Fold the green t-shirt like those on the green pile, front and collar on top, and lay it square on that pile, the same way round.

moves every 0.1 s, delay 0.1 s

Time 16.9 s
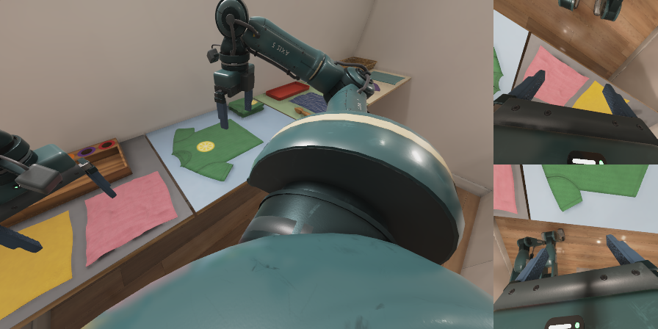C545 R492561357501600500554500584110e559538348 L421572285500600500446500416110e394524215 E442545

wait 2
B502497498
B504493496
B505489495
B506486493
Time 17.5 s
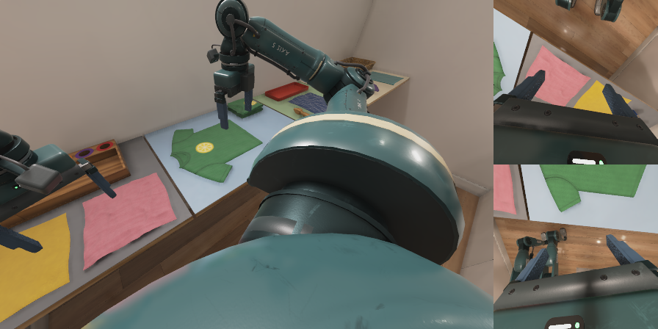C545 R492561357501600500554500584110e558538348 L421572285500600500446500416110e394524214 E442545

B508482491
B510479490
B511477489
B512474487
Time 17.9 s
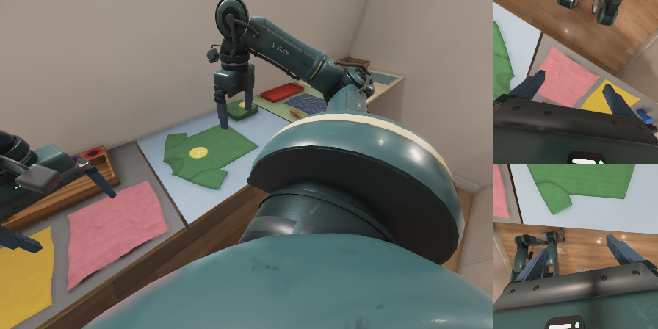C545 R492561357501600500554500584110e558538347 L421572285500600500446500416110e394524213 E442545

B514471485
B515469484
B515467483
B516465482
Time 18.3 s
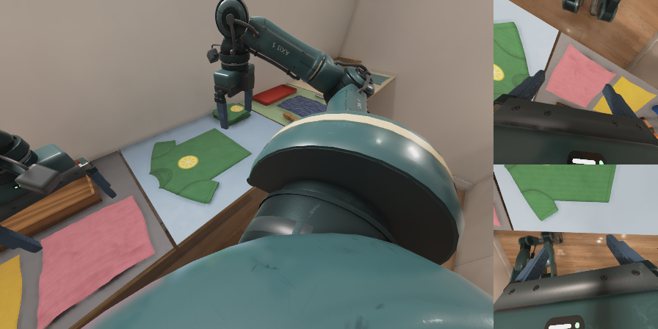C545 R492561357501600500554500584110e558538346 L421572285500600500446500416110e394524212 E442545

B517463482
B518462481
B518461481
B518460480
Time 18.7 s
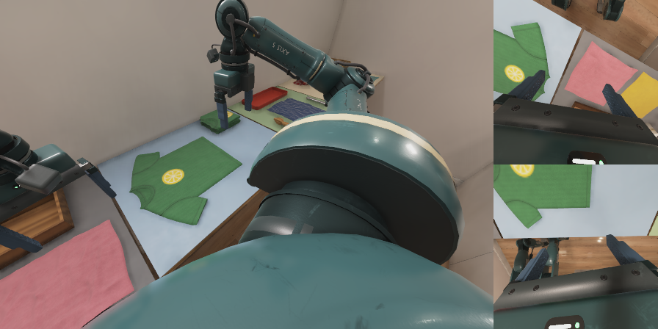C545 R492561357501600500554500584110e557538346 L421572285500600500446500416110e394524212 E442545

B518460480
B519460479
B519460480
B518461480
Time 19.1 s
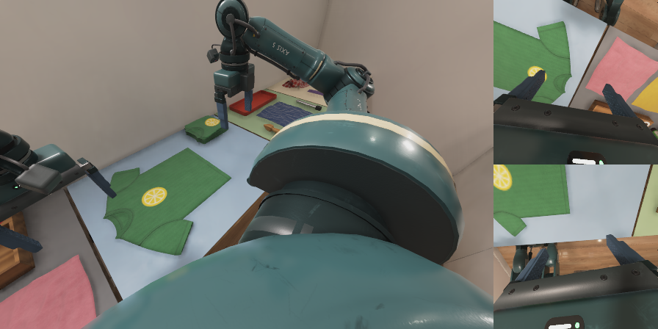C545 R492561357501600500554500584110e557538346 L421572285500600500446500416110e394524212 E442545

B517462481
B517463481
B516465482
B516467483
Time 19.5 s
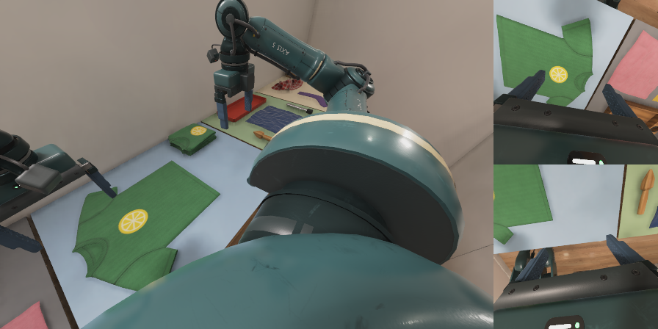C545 R492561357501600500554500584110e557538346 L421572285500600500446500416110e394524212 E442545

B515469485
B514471486
B512473487
B511476488
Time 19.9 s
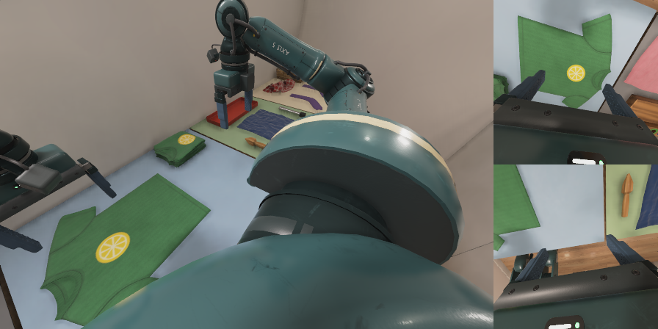C545 R492561357501600500554500584110e558538347 L421572285500600500446500416110e394524213 E442545

B510479489
B508482491
B507486493
B505489494
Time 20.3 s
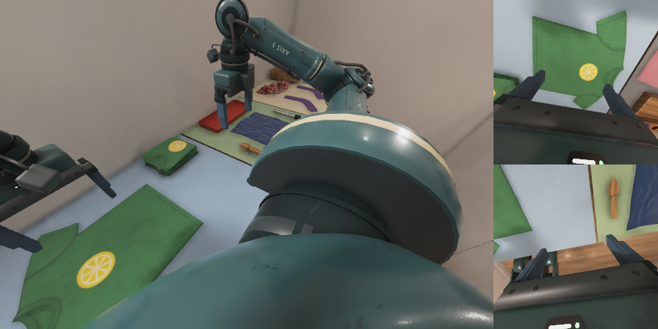C545 R492561357501600500554500584110e558538347 L421572285500600500446500416110e394524214 E442545

B504493496
B502496498
hold
hold
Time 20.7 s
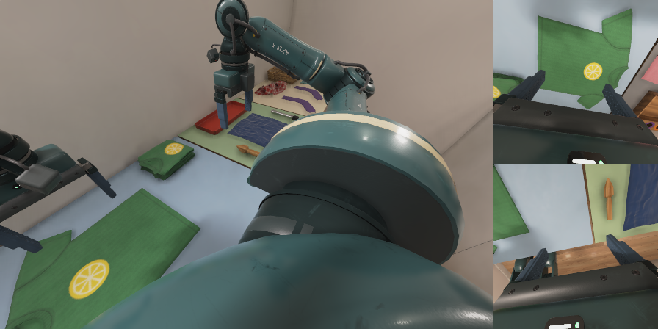C545 R492561357501600500554500584110e559538348 L421572285500600500446500416110e394524215 E442545

hold
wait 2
E508501
E531502
E564504
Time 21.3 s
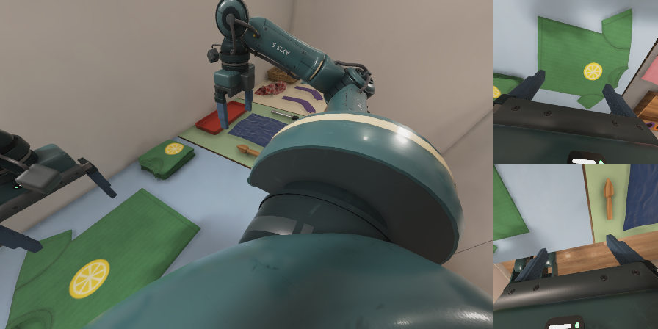C545 R493561357501600500554500584110e559538348 L421572285500600500446500416110e394524215 E442545

E597507
E619508
E626509
E617508
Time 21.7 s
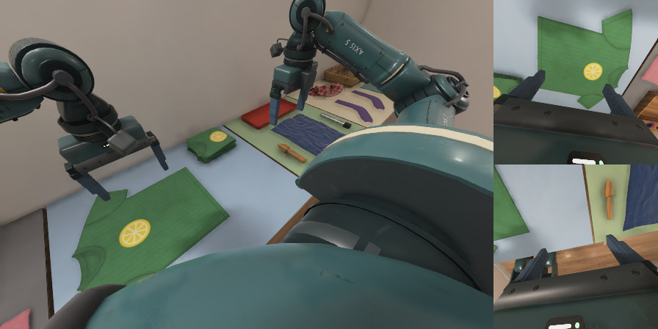C546 R536560352501600500579500561110e596537321 L445571308500600500421500439110e396523251 E462546

E591506
E555504
hold
hold
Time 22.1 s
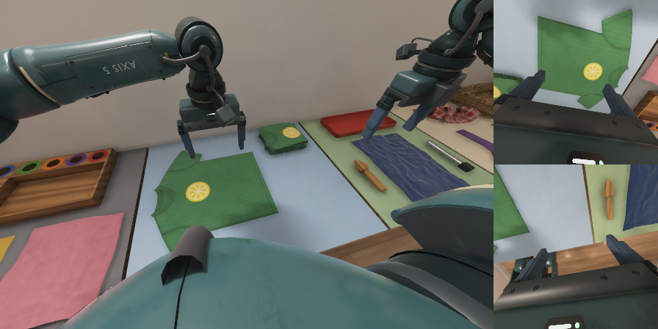C548 R584560325501600499597500523110e625537272 L483571323500600500403500477110e415523291 E486548

hold
hold
hold
hold
R496500500500502500460 L498500499500498500460
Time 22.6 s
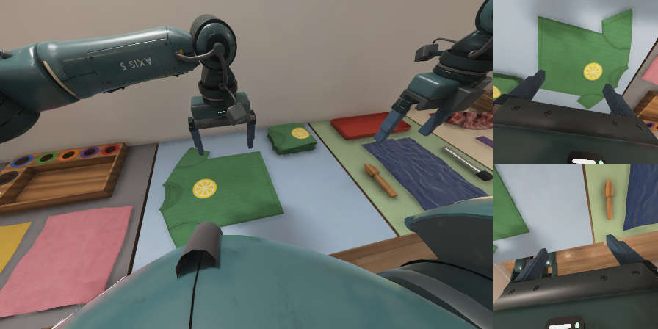C548 R587560322501600499598500520110e627537268 L486570323500600500402500481110e417523294 E488548

R491500500500505500460e498502507 L495500497500495500460
R485501500500508500460e497501509 L491501496500491500460e495498498
R480503499500511500460e496501511 L488502495500489500460e488501495
R477505499500514500460 L485504493500487500460
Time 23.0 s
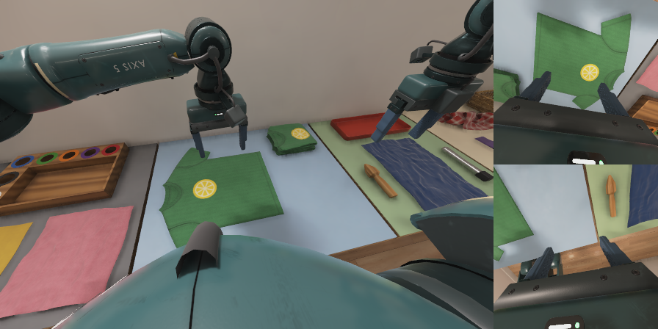C548 R583560322501600499599500511082e626538270 L483571322500600500404500472085e415522293 E488548

R474506499500515500468 L484504492500485500466
R473509499500516500500 L483506492500483500500
R473511500500516501500 L483508492500483500500
R474513500500516501500 L484510493500484500500
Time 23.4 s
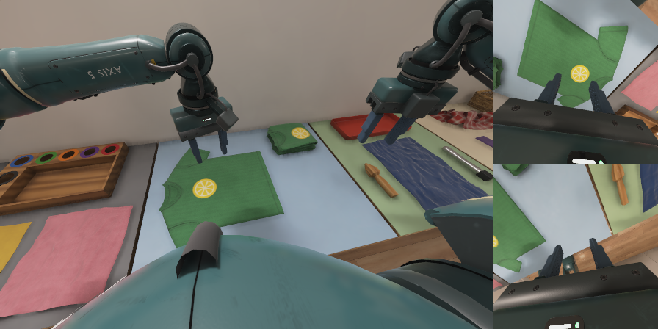C548 R572563322501600500599499489047e623539277 L476573319500600500413500451049e408523291 E488548

R475514499500516500500 L484511493500484500500
R475516499500516500500 L484512493500484500500
R475517500500516501500e493503512 L484513492500484500500
R476519500500516501500e493502511 L484514492500484500500
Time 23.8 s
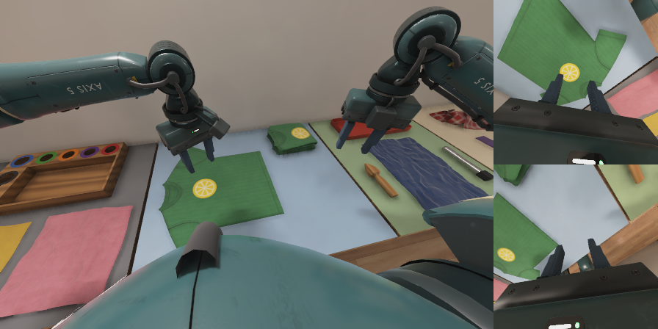C548 R561569322500600500594499466046e619543284 L469578316500600500427500431047e401525287 E488548

R476519499500516500500e490505514 L484515493500484500500
R476521498500516500500 L484517493500484500500
R477522499500516500500 L484517493500484500500
R477522500500516501500 L485518493500484500500
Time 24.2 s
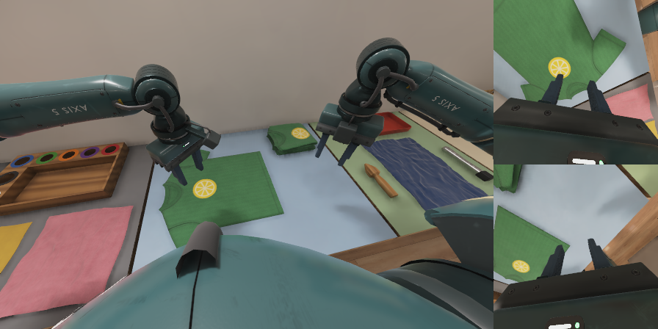C548 R551578321501600500583499444046e615545290 L462585313500600500446500416047e394528283 E488548

R477523499500516500500 L485518493500484500500
R478523499500516500500 L484519493500484500500
R478524499500516500500 L484519493499484500500
R479525499500517501500 L485520494500484500500
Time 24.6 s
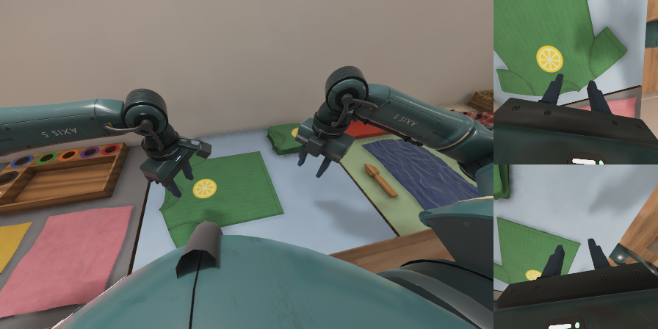C548 R541588321501600499568499426046e610551296 L456593310500600500468500405047e388532279 E488548

R479525499500516501500 L485521494500484500500
R479527499500516500500 L485523493500484500500
R479529499500516500500 L485525493500485500500
R480534499500516500500 L485530494500485500500e491511489
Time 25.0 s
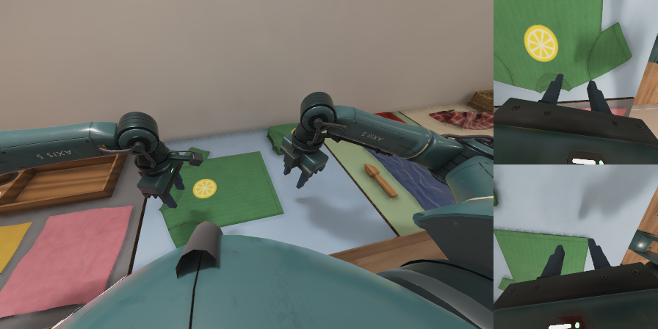C548 R532600321500600499548499412046e603558300 L449602307500600500491500400047e383536274 E488548

R481537499500515500500 L486533494500484500500
R483536499500514500500 L487533495500486500500
R486532499501512501500 L489530495500488501500
R490525500501509501500 L492523496500491501500
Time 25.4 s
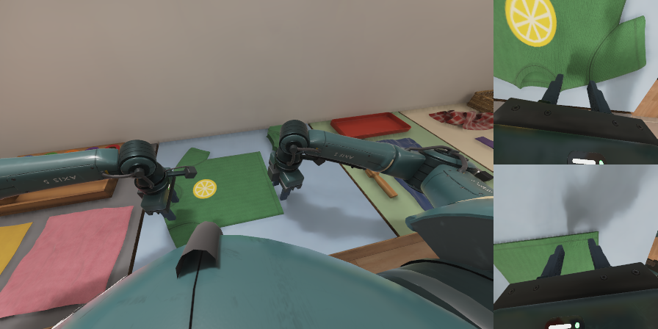C548 R524615320501600499528499404046e597566302 L444616305500600500512500401047e380543270 E488548

R493517500500506500500 L494516497500494500500
R496509500500503500500 L497508499
L499503500500499500500
hold
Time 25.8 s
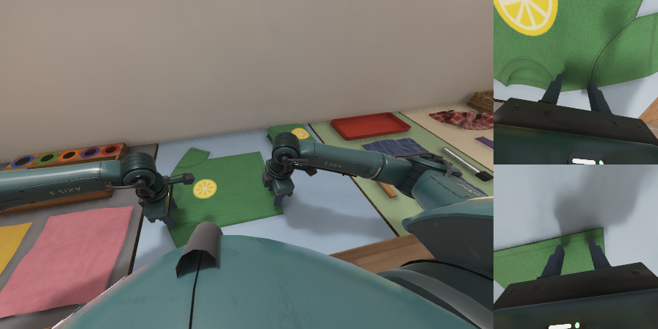C548 R522622320500600500520500402046e594571301 L442622304500600500520500402047e379546268 E488548

hold
R500500500
R500505500 L500504500
R500510500 L500509500
R500511500 L500511500
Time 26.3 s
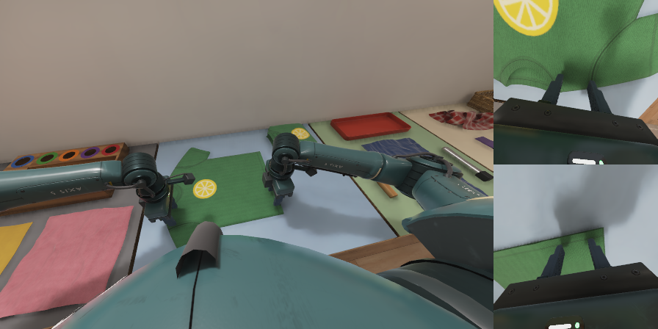C548 R522622320500600500521500402046e594571301 L442622304500600500520500402047e379547268 E488548

R500509500 L500510500
R500506500 L500507500
R500504500 L500504500
R500504500
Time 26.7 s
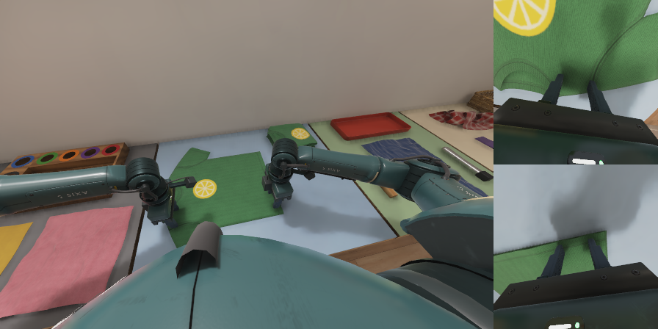C548 R522626320500600500521500402046e594572301 L442626304500600500520500402047e379548268 E488548

hold
L500503500
hold
R500503500
L500502500
hold
R500502500
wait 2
R500503500500501500490 L500502500500500500490
R500503500500501500490 L500503500500500500490
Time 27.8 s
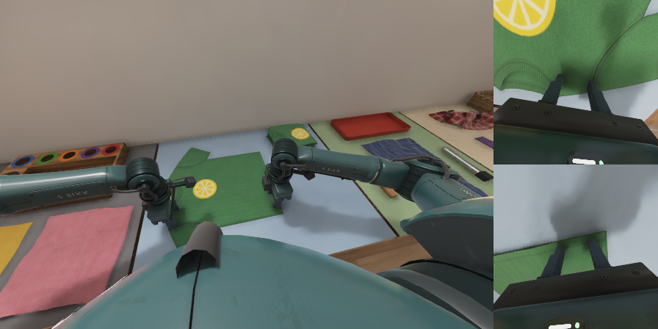C548 R522626320500600500521500402046e594572301 L442626304500600500520500402047e379548268 E488548

L500503500500500500490
R500503500500500500503
L500502500
hold
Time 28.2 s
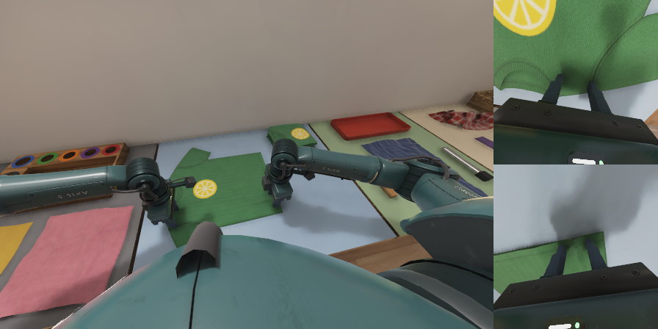C548 R522626320500600500520500402039e594572301 L442626304500600500520500402047e379548268 E488548

hold
R500502500 L499503500500500500503
R500502500500500500490 L499503500500500500494
R500503500500500500490 L499503499500500500490
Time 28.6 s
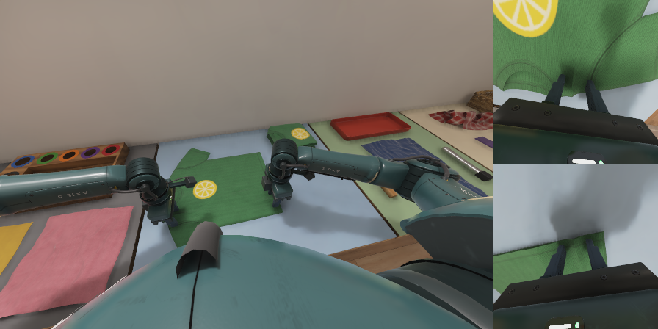C548 R522626320500600500520500402039e594572301 L442626304500600500520500402040e379548268 E488548

hold
R500503499499500500503 L500502499500500500503
R500503500499500500496 L499503500500500500495
L499503500500500501490
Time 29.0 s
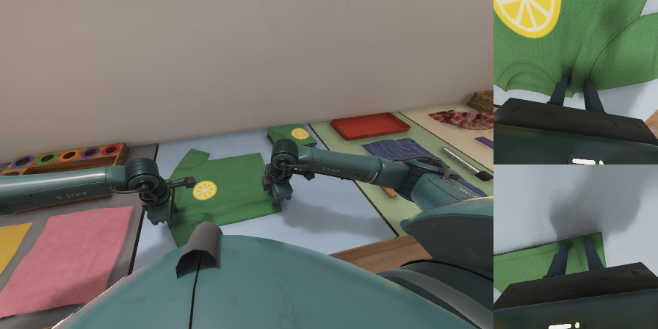C548 R521626320500600500520500402032e594572301 L442626304500600500520500402033e379548268 E488548

L499503500499499501490
L500503500499500500503
R500503499500500500490 L500502500500500500495
R500503499500500500490 L499503499500500500490
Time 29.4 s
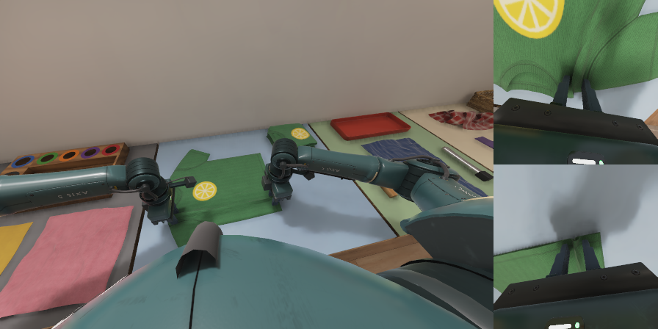C548 R521626321500600500520500402026e594572301 L442626304500600500520500402027e379548268 E488548

hold
R501503500500500500504 L499503500500500500503
R501503500500500500496 L499503500500500500495
hold
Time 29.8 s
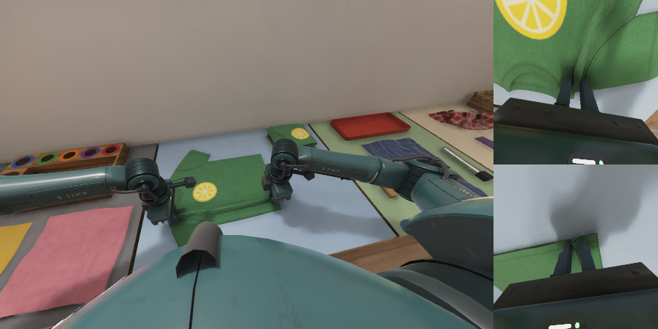C548 R521626320500600500520500402020e594572301 L442626304500600500520500402020e379548268 E488548

hold
hold
R500503500499500500494 L500503499499500501495
R500503500499500500494
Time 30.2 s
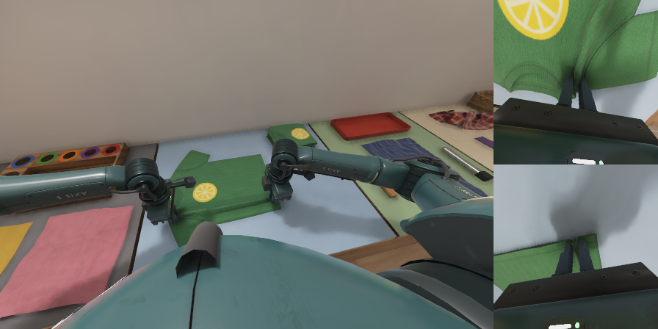C548 R521626320500600500520500402013e594572301 L442626304500600500520500402012e379548268 E488548

hold
R500503500500500499503
R500503500500500499495
R501503500500500500500
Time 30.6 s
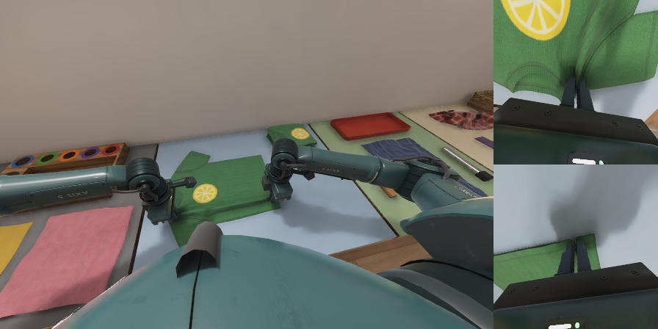C548 R521626320500600500520500402007e594572301 L442626304500600500520500402006e379548268 E488548

hold
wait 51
R501501500 L499501500
R501500500 L499500500
R500500500 L500500500
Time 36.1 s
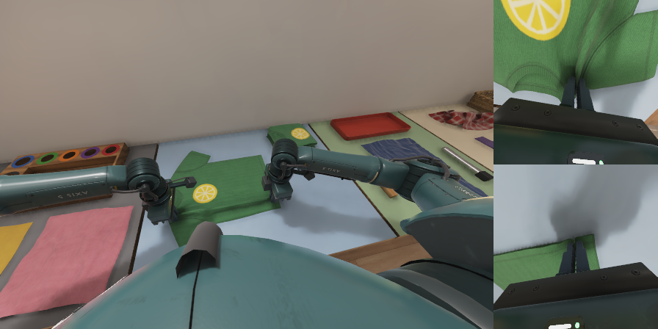C548 R521626320500600500520500402004e594572301 L442626304500600500520500402006e379548268 E488548

hold
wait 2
L500500500500500500497
hold
hold
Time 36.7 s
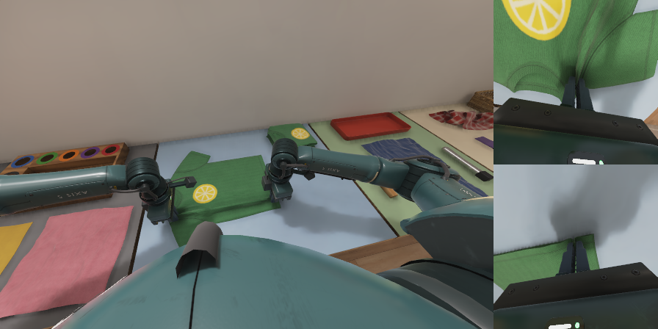C548 R521626320500600500520500402004e594572301 L442626304500600500520500402005e379548268 E488548

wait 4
R500497501 L499498501
R500494503 L499494503
R500489505 L499490505
R499486506 L498487506
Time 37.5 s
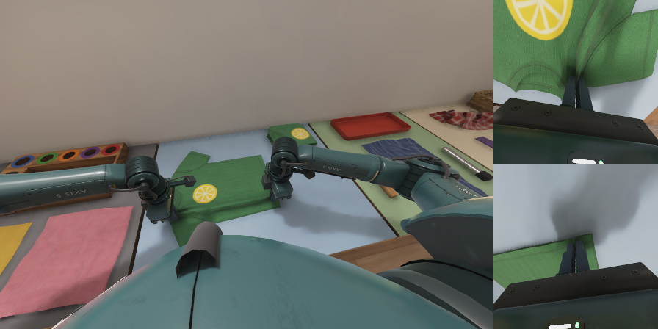C548 R521625321500600500520500402004e594572301 L442624304500600500520500402005e379548268 E488548

R498483507 L497484508
R498482509 L497482509501500499500
R499481510 L498481510
R499481511 L498482510
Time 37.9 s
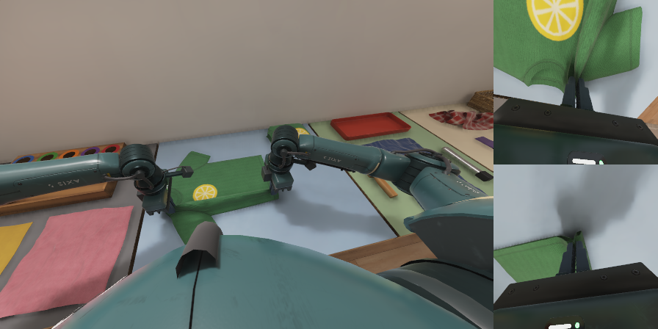C548 R521618324500600500520500402004e593569303 L441618308500600500520500402005e379545268 E488548

R498481511 L497482511
R498481511 L497482511
R498482512501499500500 L497482511501500501500
R497482513502499500500 L497482513
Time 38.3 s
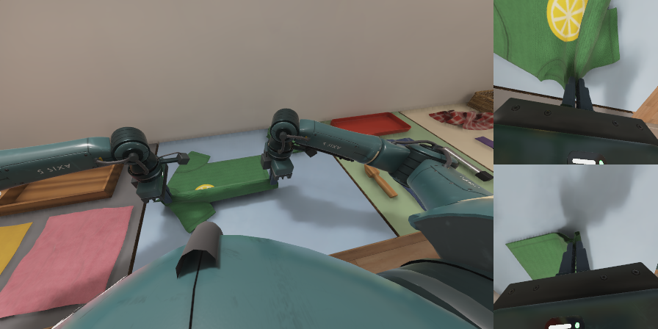C548 R520610328500600500520500402004e591566306 L440610312501600501520500402005e379541269 E488548

R498483512502500500500 L497483513502500500500
R498483513502500500500 L497483513502500500500
R497483514502500500500e496487508 L497483513502499501500
R497483514502500500500e497484508 L497483514502500501500
